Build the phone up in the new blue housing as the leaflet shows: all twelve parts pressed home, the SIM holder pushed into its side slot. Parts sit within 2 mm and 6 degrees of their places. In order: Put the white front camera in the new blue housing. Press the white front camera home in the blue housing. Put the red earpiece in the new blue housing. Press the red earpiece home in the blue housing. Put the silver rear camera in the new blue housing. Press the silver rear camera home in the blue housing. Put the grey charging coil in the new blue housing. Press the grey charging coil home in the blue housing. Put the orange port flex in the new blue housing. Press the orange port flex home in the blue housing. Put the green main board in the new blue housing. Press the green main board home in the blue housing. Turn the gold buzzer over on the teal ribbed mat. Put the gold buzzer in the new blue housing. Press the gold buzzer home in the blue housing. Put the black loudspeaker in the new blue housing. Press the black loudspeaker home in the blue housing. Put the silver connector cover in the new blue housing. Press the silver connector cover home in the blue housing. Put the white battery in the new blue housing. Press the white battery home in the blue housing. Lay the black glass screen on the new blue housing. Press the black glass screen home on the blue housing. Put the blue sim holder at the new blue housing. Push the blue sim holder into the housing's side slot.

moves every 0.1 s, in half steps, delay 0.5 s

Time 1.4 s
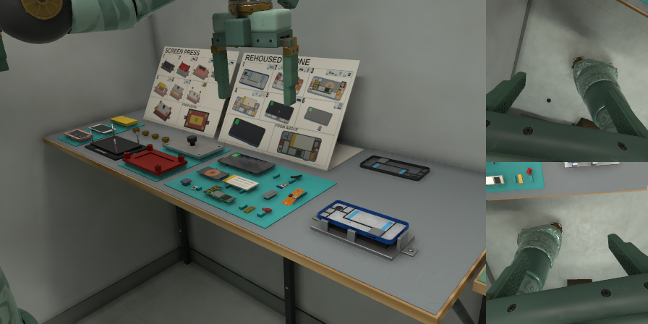C522 R502543413500600500582500443110e444500372 L345537512500600501582500443110e283469475

hold
R499498502
R502492513503498499500
R502484534508496496500e511496505
R503472558511496493500e519492508
R503462576515494492500e527488513
R500452594518490491500e535484517
R491442608521488492500e540482521
R482434618524488491500e543478522
R469430620523486493500e547472523
R457430619523484494500e551466524
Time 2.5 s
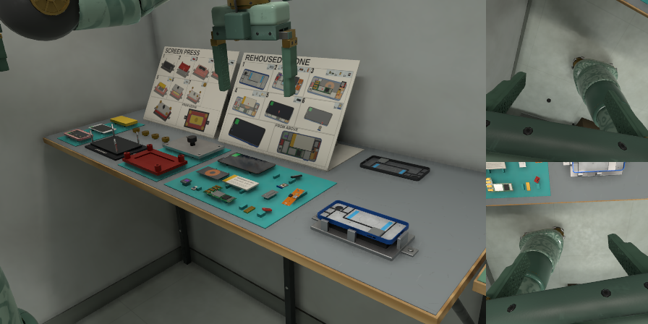C522 R502540419502600504583500445110e446499373 L345537512500600501582500443110e283469475

R445434611520484496500e554462523
R434444597517484499500e555458519
R427458580514484502500e555454517
R427474561509486505500e556450515
R431490541502490507500e557448511
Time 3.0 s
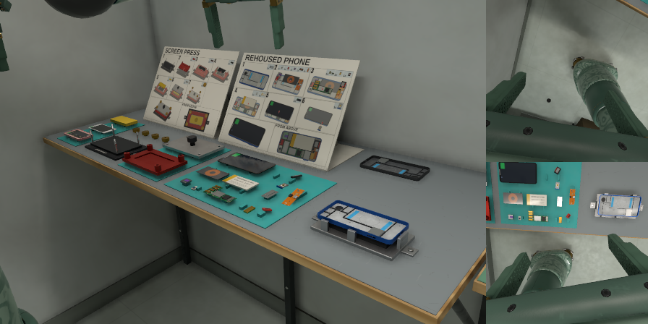C522 R498523451509597524589502455110e459492380 L345537512500600501582500443110e283469475

R440506517496496507500e554446508
R453522498491500508500e552444501
R467534479487504508500e551442499
R485542462482510509500e548444494
R499546449481516509500e543446490
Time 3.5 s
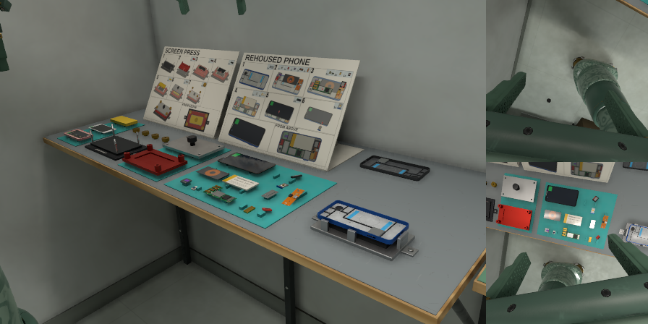C522 R483512472507593535594506467110e470482384 L345537512500600501582500443110e283469475

R512546441481522509500e537448488
R522544436481524509500e534450485
R529542434481526507500e529456486
R533536435482526505500e525460487
R534530439482524503500e521464488
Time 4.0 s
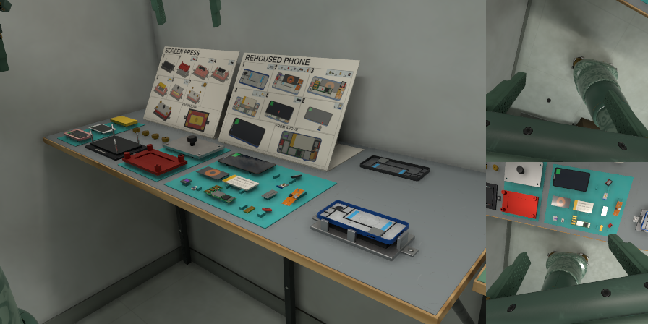C522 R472518471502596526593508464110e483468385 L345537512500600501582500443110e283469475

R533522447487522502500e517472486
R529518454489520501500e514476490
R521514465492516500500e509482490
R514508475494510500500e506488495
R507504485e503492497
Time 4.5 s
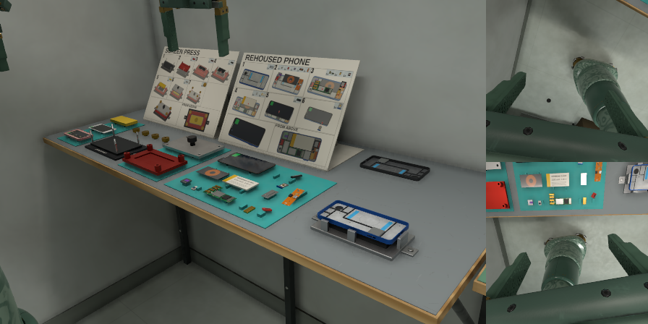C522 R477530455500600510582505444110e492456381 L345537512500600501582500443110e283469475

hold
R500498500500500500500
hold
hold
R498500499
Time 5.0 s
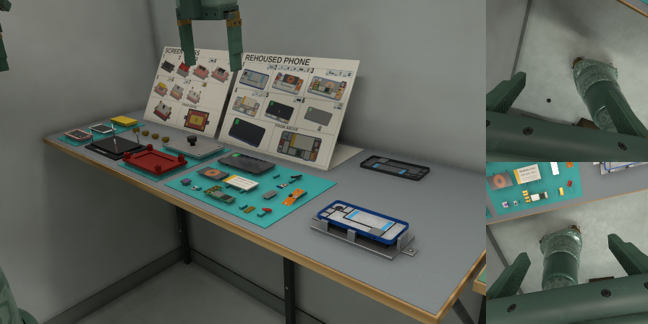C522 R484535443500600500572500431110e495450378 L345537512500600501582500443110e283469475

B503502500
B508504500
L499500502 B513506500
B517509500
B521511500
B524512499
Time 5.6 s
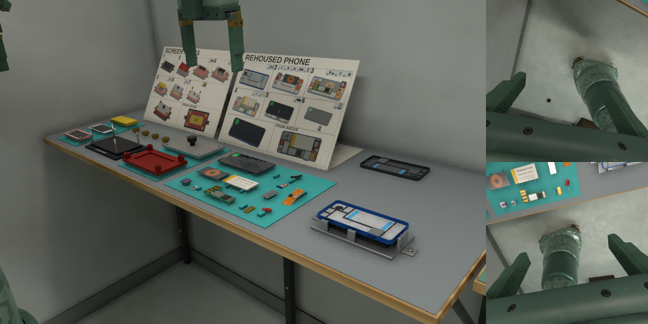C522 R484535443500600500572500431110e495449379 L345537512500600501582500443110e283469476

B526513499
B527514500
B529515500
B528514500
B527514500
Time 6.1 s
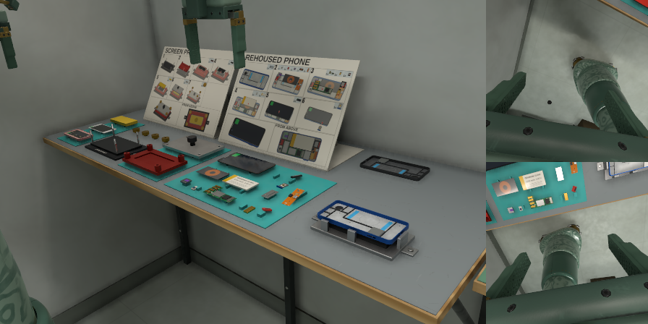C522 R486535454500600500572500431110e497449389 L346537523500600501582500443110e285469486

B525513499
B523511499
B520510500
B516508500
B511506500
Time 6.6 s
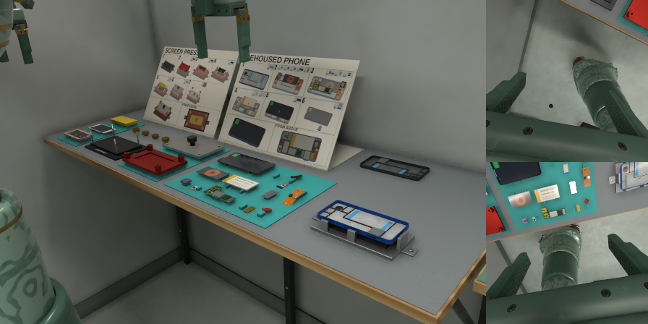C522 R488535469500600500572500431110e498449402 L348537538500600500582500443110e287469499

B506503500
hold
hold
hold
hold
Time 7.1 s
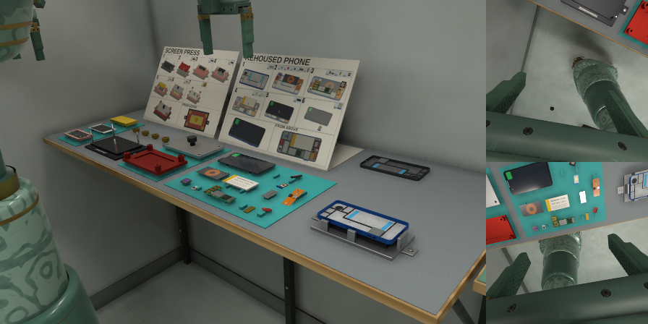C522 R490535481500600500572500430110e500449415 L350537550500600500582500443110e289469513

hold
hold
hold
hold
hold
